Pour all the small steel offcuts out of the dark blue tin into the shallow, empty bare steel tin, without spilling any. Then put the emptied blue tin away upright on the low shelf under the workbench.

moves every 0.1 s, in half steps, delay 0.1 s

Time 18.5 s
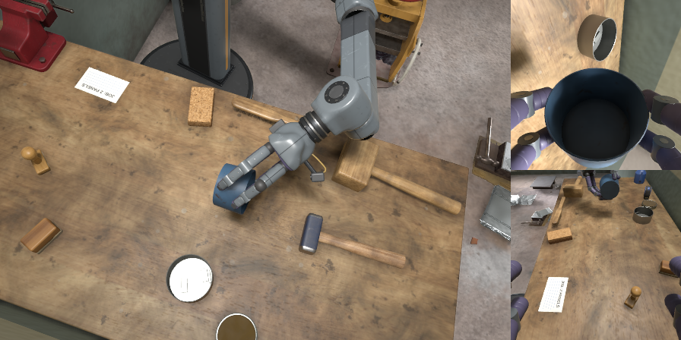C566 R363636376578556473468499405151t522413676i522587676m478587676r478413676e333663478 L506674314428554456471419448085t522553676i522448676m478451676r478551676e568654445

L559512586487526482500
L557512587488524479500
L558512589488522477500
L557510590487520475500
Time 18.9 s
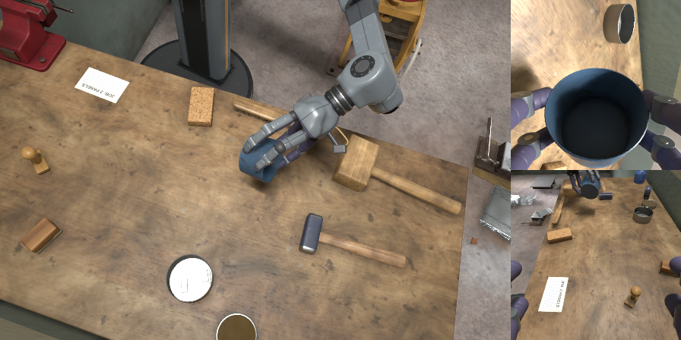C566 R363636376579556473468499405151t522413676i522587676m478587676r478413676e333663478 L518677330429559462453420462085t522553676i522448676m478451676r478551676e569660460

L555506591487518475500
L553504592486516473500
L553504592487514471500
L550504591486514469500e481516581
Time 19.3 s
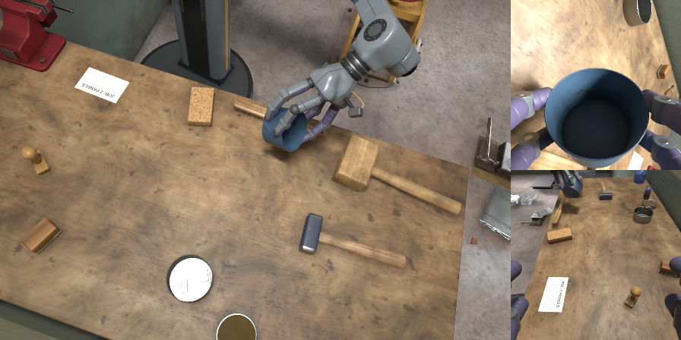C566 R363636376579556473468499405151t522413676i522587676m478587676r478413676e333663478 L533679353439570462432429480085t522553676i522448676m478451676r478551676e568663477

L549502592486512469500e470526581
L546502591486510469500e462526584
L543504591485508467500e448536580
L542514592483508468500e438532587
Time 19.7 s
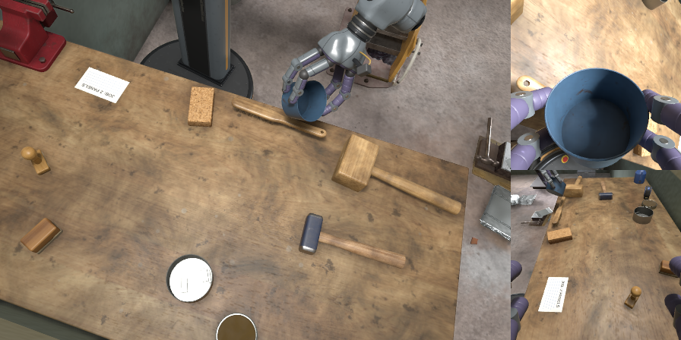C566 R363636376578556474468499405151t522413676i522587676m478587676r478413676e333663478 L545680373454578457416447493085t522553676i522448676m478451676r478551676e562667496

L540528590485506472500e432518597
L537546585486504473500e414532585
L531564575488504477500e399544568
L522582559492502484500e404530558
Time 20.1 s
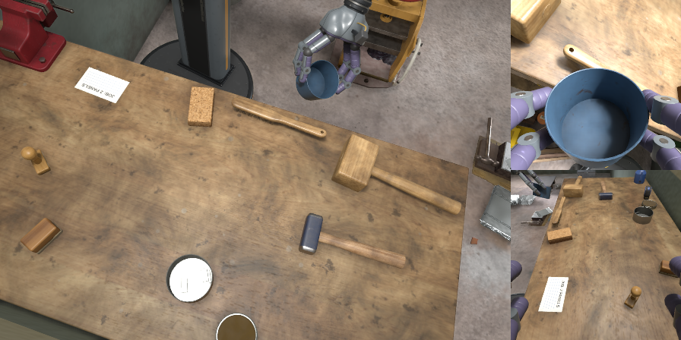C566 R363636376578556473468499405151t522413676i522587676m478587676r478413676e333663478 L555688393471581449406467501085t522553676i522448676m478451676r478551676e545675517

L514594543497500490500e417516552
L507602531497496495500e428512536
L501606521e439514523
L497606514499496503500e448516510
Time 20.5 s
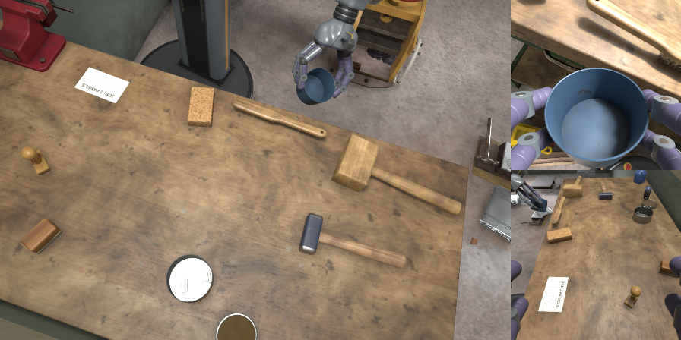C566 R363636376578556473468499405151t522413676i522587676m478587676r478413676e333663478 L558706401477581446404473502085t522553676i522448676m478451676r478551676e526680528

L496606509500494504500e455516504
L496604509e471506506
L496596509501496502500e480502505
L498574508501496502500
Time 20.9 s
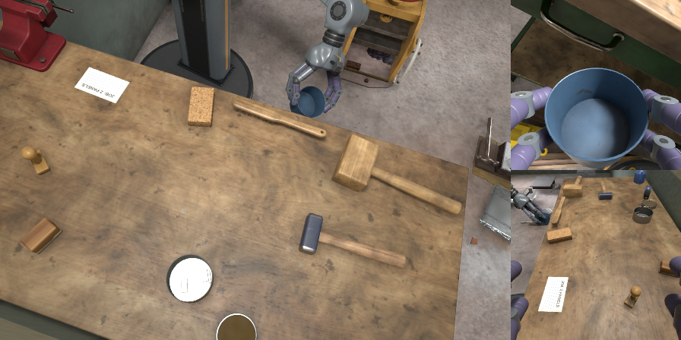C566 R363636376578556473468499405151t522413676i522587676m478587676r478413676e333663478 L557733404477580445404471499085t522553676i522448676m478451676r478551676e516683530

L499546505
L499520503500498500500
hold
hold
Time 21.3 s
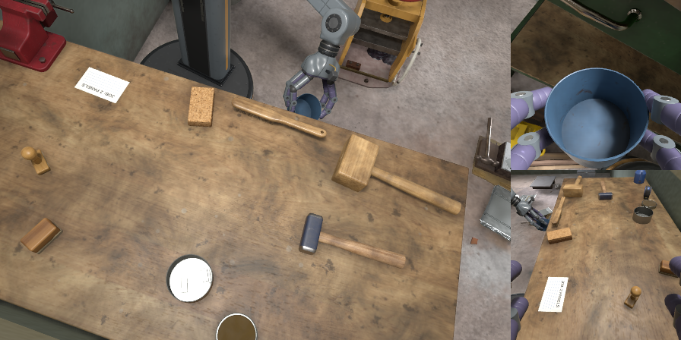C566 R363636376578556473468499405151t522413676i522587676m478587676r478413676e333663478 L557742405477580444405470497085t522553676i522448676m478451676r478551676e513684530

hold
L500500500
hold
R500498500
R502494496
R506486491497498499500e496486493
R510478485496496498500e490476492
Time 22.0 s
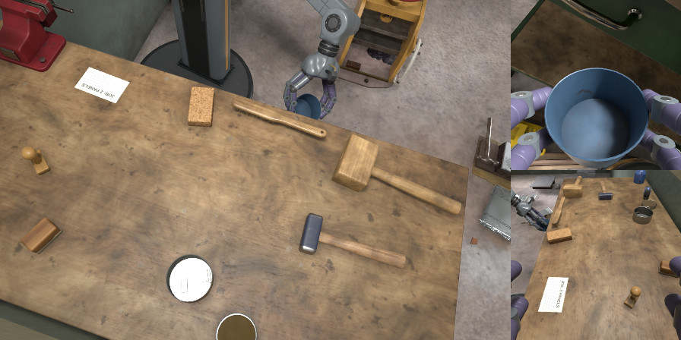C566 R363635375578556473468499405151t522413676i522587676m478587676r478413676e333662478 L557742405477580444405470497085t522553676i522448676m478451676r478551676e513684530

R509470480496496498500e488468488
R512464477495496499500e486462485
R512456474492496498500e483454484
R511450472492496498500e485448483
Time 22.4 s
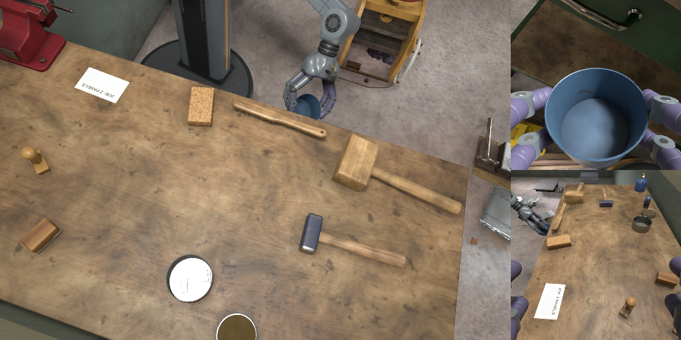C566 R365629371580554474472496404151t522413676i522587676m478587676r478413676e331655475 L557742405477580444405470497085t522553676i522448676m478451676r478551676e513684530

R510444470492496495500e485442483
R507440470492498495500e485438486
R500500500500500500500
hold
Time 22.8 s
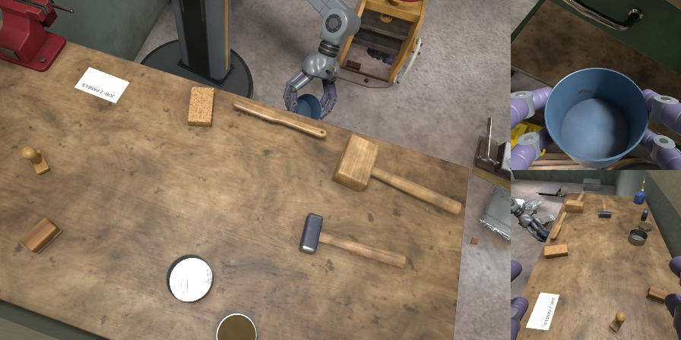C566 R368620366582552475474493404151t522413676i522587676m478587676r478413676e328647472 L557742405477580444405470497085t522553676i522448676m478451676r478551676e513684530

R498500501
hold
hold
hold
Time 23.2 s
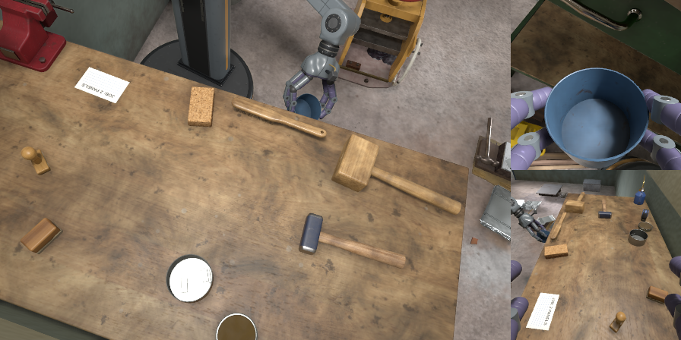C566 R368620366582552475474493404151t522413676i522587676m478587676r478413676e328646472 L557742405477580444405470497085t522553676i522448676m478451676r478551676e513684530

hold
Re514510489
hold
hold
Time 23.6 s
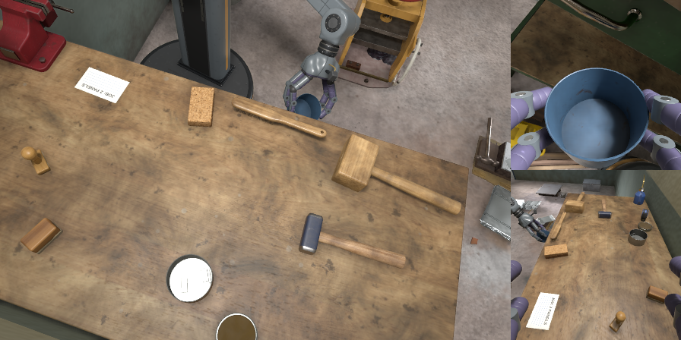C566 R367620366582552475474493404151t522413676i522587676m478587676r478413676e330647471 L557742405477580444405470497085t522553676i522448676m478451676r478551676e513684530

hold
hold
R498502501 L500502500
R500510500e503512498 L500510500e500510500
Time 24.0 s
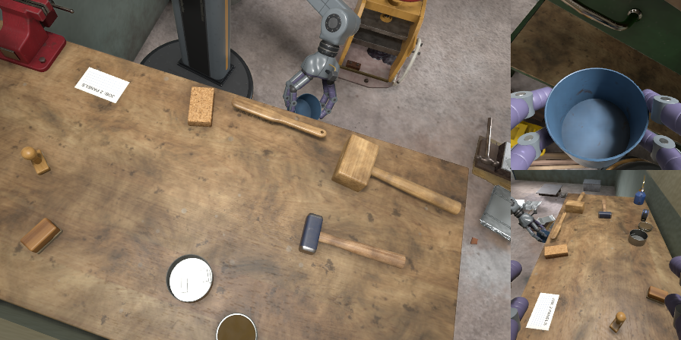C566 R368620366582552475474493404151t522413676i522587676m478587676r478413676e330648471 L557742405477580444405470497085t522553676i522448676m478451676r478551676e513684530

R502524499e505526497 L500522500e500524500
R502536499e502538499 L500536500e500536500
R500546500e501544502 L500546500e499542498
R498550501e499546503 L500550500e499542498
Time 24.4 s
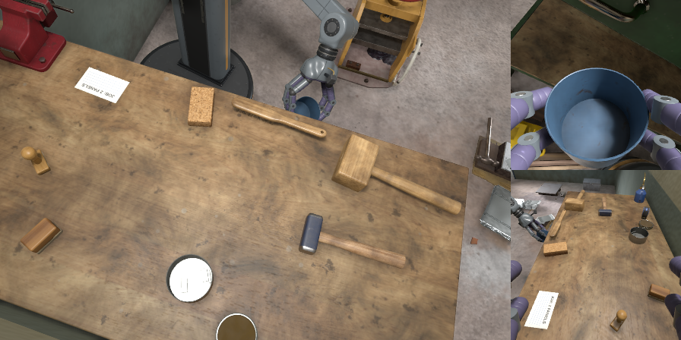C566 R368626366582552475474493404151t522413676i522587676m478587676r478413676e331653471 L557747405477580444405470497085t522553676i522448676m478451676r478551676e513688530

R500544500e499542503 L500544500e500540500
R500540500e500540500 L498540501e500540500
R500538500e500540500 L498538501e500540500
R500540500e500540500 L500540500e500540500
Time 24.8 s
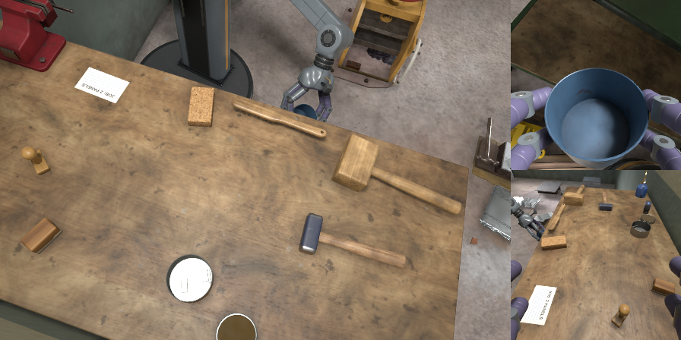C566 R368636366582552475474493404151t522413676i522587676m478587676r478413676e331663471 L557757405477580444405470497085t522553676i522448676m478451676r478551676e513698529

R500538500e500540500 L500536500e500540500
R500540500e500542500 L500540500e500540500
R501538502e500540500 L500540500e500540500
R501534502e499536498 L500534500e501538502
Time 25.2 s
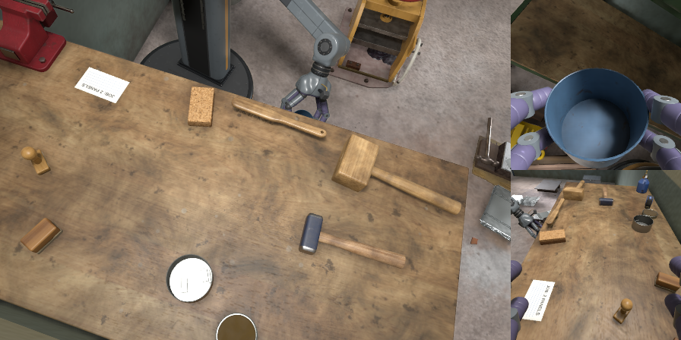C566 R368645366582552475474493404151t522413676i522587676m478587676r478413676e331672471 L557766405477580444405470497085t522553676i522448676m478451676r478551676e513707529

R498522501e500528496 L500520500e502534503
hold
hold
L501500502
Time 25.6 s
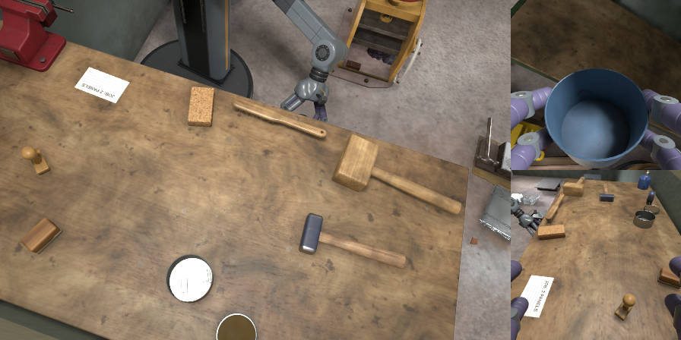C566 R367650366582552475474493404151t522413676i522587676m478587676r478413676e331678470 L557772405477580444405470497085t522553676i522448676m478451676r478551676e513714530

hold
hold
L500512493502500499500
L504530484503498498500
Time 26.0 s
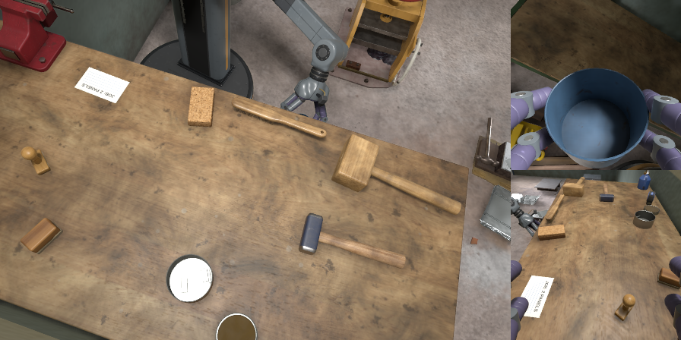C566 R367650366582552475474493404151t522413676i522587676m478587676r478413676e331678470 L557772405477580444405470497085t522553676i522448676m478451676r478551676e513713530

L506554471504496495500
L507574461506494491500e508526463
L505586455506494491500e504530456
L499588452505492490500e500530453
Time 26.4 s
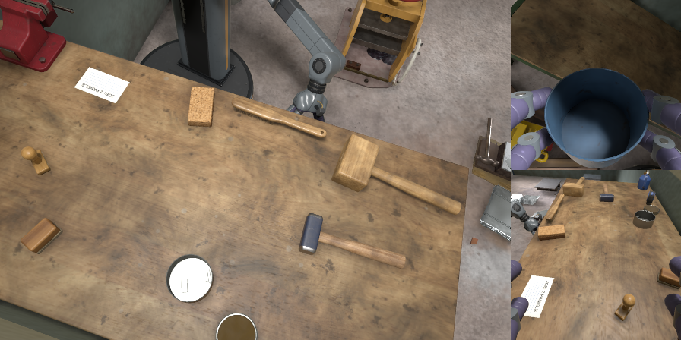C566 R368650366582552475474493404151t522413676i522587676m478587676r478413676e331678471 L558783399481583447404474494085t522553676i522448676m478451676r478551676e515717524

L491590450503492489500e493530453
L483590449501492490500e485532453
L474586450498492489500e478530455
L464584449497492488500e468528459
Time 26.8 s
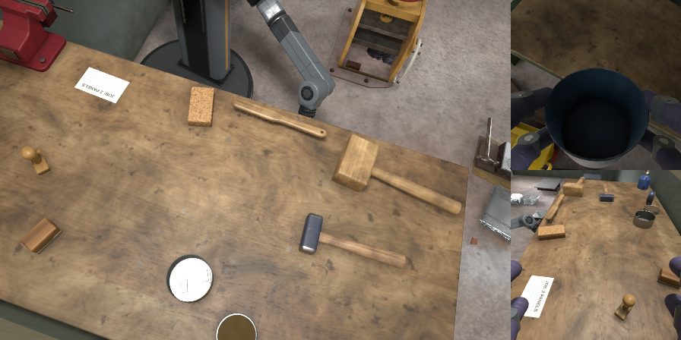C566 R368650366582552475474493404151t522413676i522587676m478587676r478413676e331678471 L557801389489585448403480489085t522553676i522448676m478451676r478551676e514724513

R500500500 L456580450493492488500e460526461
L447576450488494488500e453524465
L437570454486494488500e448520468
L428566455484494489500e447516471
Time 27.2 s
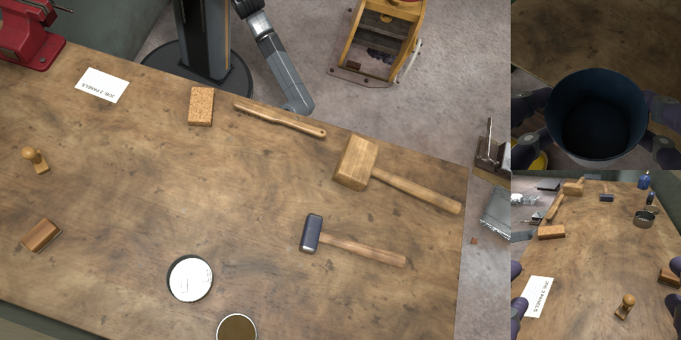C566 R368650366582552475474493404151t522413676i522587676m478587676r478413676e331678470 L549819377498583444402487484085t522553676i522448676m478451676r478551676e507730504

L423560458481494488500
L417554459481494488500
L414552458479494489500
L414552458478494490500
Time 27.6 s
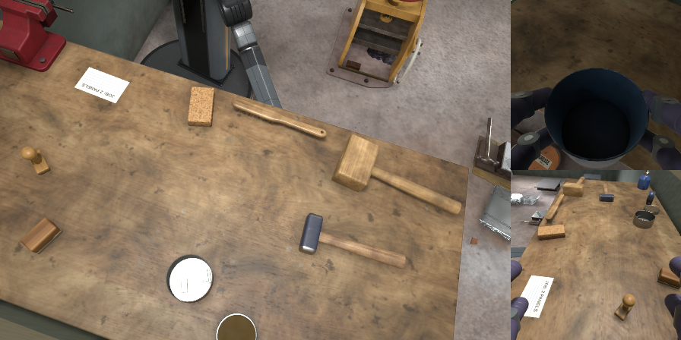C566 R368650366582552475474493404151t522413676i522587676m478587676r478413676e331678470 L531835365508574433402494481085t522553676i522448676m478451676r478551676e497733497

L419554463479494489500
L426558470482496490500
L441558475486498492500
L455560480490498495500
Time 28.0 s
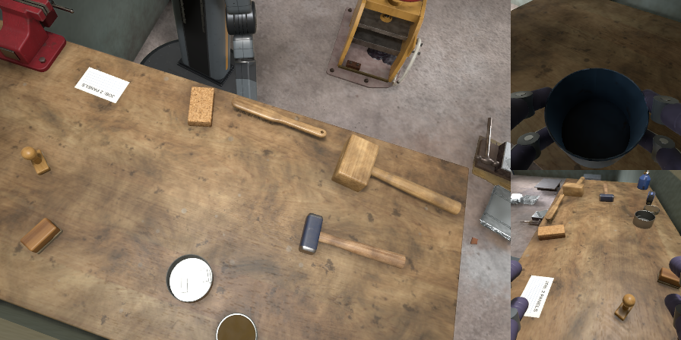C566 R368650366582552475474493404151t522413676i522587676m478587676r478413676e331678471 L513846356517562423403499478085t522553676i522448676m478451676r478551676e506734485

L474558488493500497500
L492552495
L501542502501500502500
L501530502
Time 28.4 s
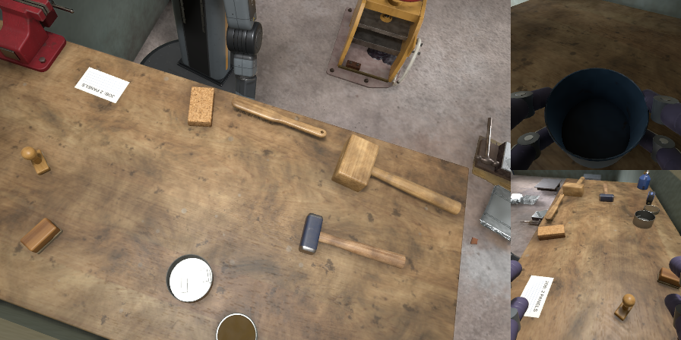C566 R368650366582552475474493404151t522413676i522587676m478587676r478413676e331678470 L508859353519556420403501477085t522553676i522448676m478451676r478551676e507735466

L500520500
L499512498
hold
hold
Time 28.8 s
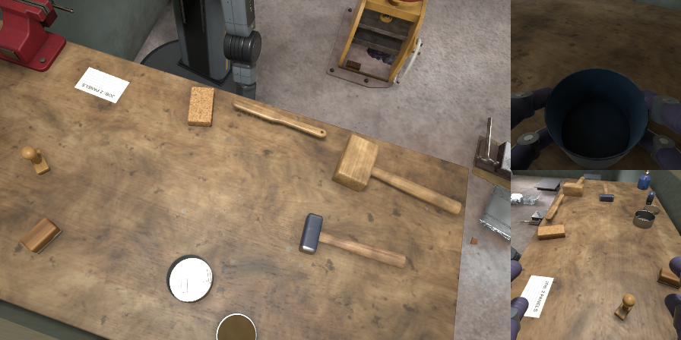C566 R367650366582552475474493404151t522413676i522587676m478587676r478413676e331678471 L508863353519556420403500477085t522553676i522448676m478451676r478551676e506733457

hold
Lt500484499i500526497m500525496r500475497
Lt500495500i500509500m500509500r500492500
Lt500501500i500499500m500499500r500501500
Lt500502500i500498500m500498500r500502500
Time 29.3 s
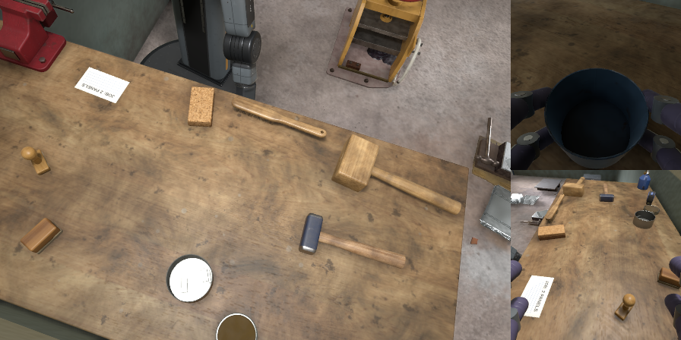C566 R367650366582552475474493404151t522413676i522587676m478587676r478413676e331678471 L508863353519557420403500477087t522554676i522448676m478450676r478551676e506734457

Lt500503500i500497500m500497500r500503500
Lt500504500i500496500m500496500r500504500
Lt500511500i500489500m500486500r500512500
Lt500514500i500485500m500482500r500516500
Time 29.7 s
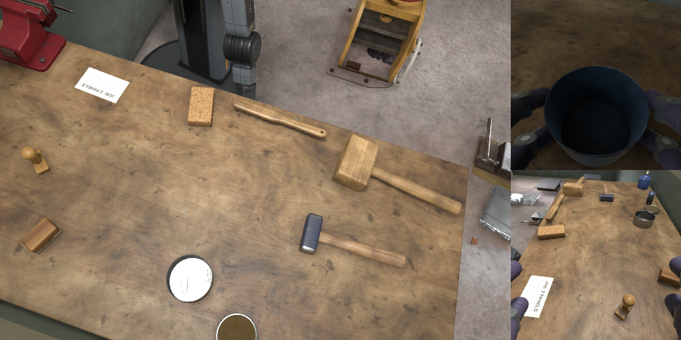C566 R367650366582552475474493404151t522413676i522587676m478587676r478413676e331678470 L508864353519557420403500477093t522557676i522445676m478447676r478554676e506734457

hold
Lt500505500
hold
hold
hold
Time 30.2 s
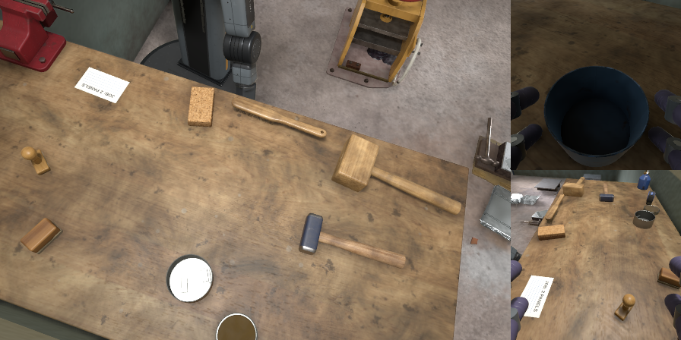C566 R367650366582552475474493404151t522413676i522587676m478587676r478413676e331678470 L508864353519557420403500477121t522571676i522430676m478430676r478570676e506734457

hold
L499500503t500501500i500498500m500499500r500502500
L498494508
L496484516t500503500i500496500m500496500r500504500
L493468530m500497500
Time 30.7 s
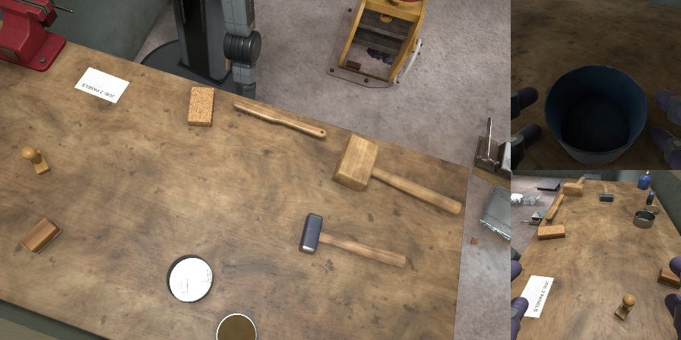C566 R367650366582552475474493404151t522413676i522587676m478587676r478413676e331678470 L507864354519557420403500477123t522571676i522429676m478429676r478571676e506734459

L490456541t500503500i500497500m500496500r500503500e502506611
L490448548t500503500i500497500m500497500r500503500
L491446550t500503500i500497500m500497500r500503500
L488448549t500504500i500496500m500496500r500504500
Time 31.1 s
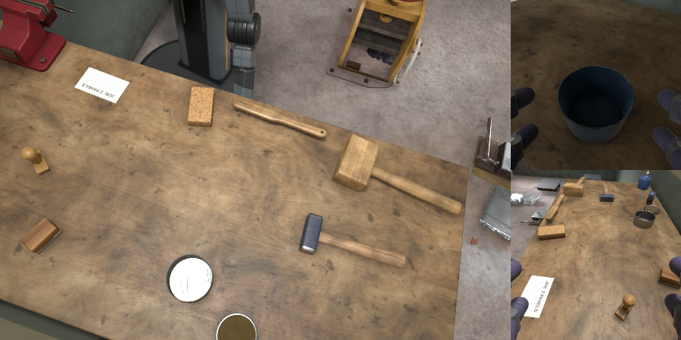C566 R368650366582552475474493404151t522413676i522587676m478587676r478413676e331678470 L505855362519558421403500477130t522575676i522425676m478425676r478575676e506735481

L487452545
L492464533t500502500i500497500m500497500r500503500
L496478521t500501500
L496490509
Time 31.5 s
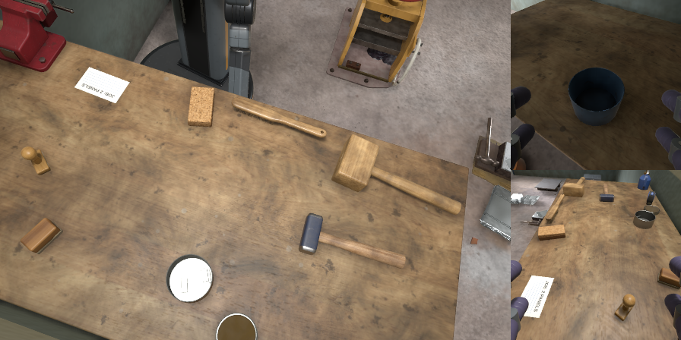C566 R368650366582552475475493404151t522413676i522587676m478587676r478413676e331678470 L503845372519558420403500477139t522579676i522421676m478421676r478579676e503732499

hold
hold
hold
hold
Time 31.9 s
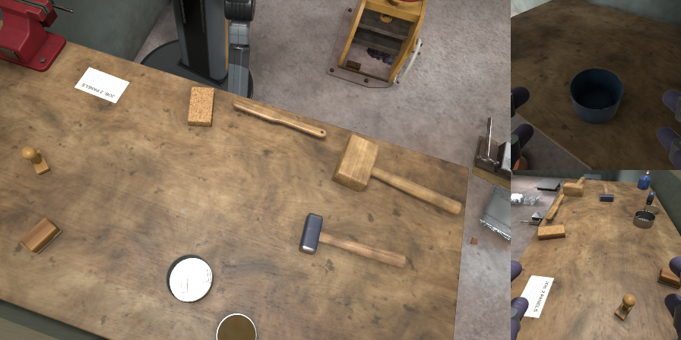C566 R368650366582552475474493404151t522413676i522587676m478587676r478413676e331678470 L503844373519557420403500477140t522580676i522420676m478420676r478580676e503732501

hold
hold
hold
hold
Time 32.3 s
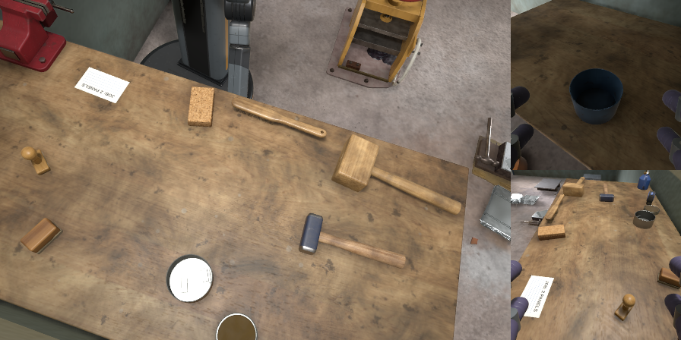C566 R368650366582552475474493404151t522413676i522587676m478587676r478413676e331678470 L503844373519557420403500477140t522580676i522420676m478420676r478580676e503732501

hold
hold
hold
hold
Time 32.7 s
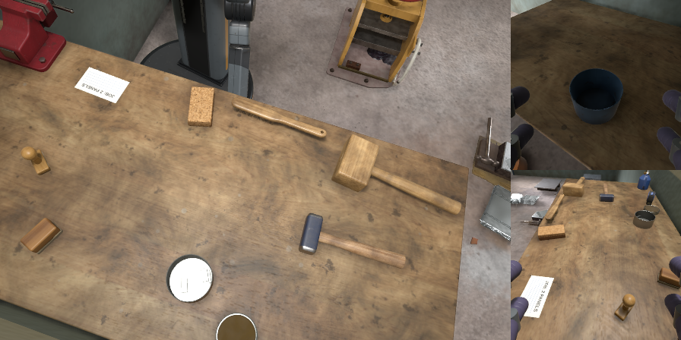C566 R368650366582552475474493404151t522413676i522587676m478587676r478413676e331678470 L503844373519557420403500477140t522580676i522420676m478420676r478580676e503732501

done
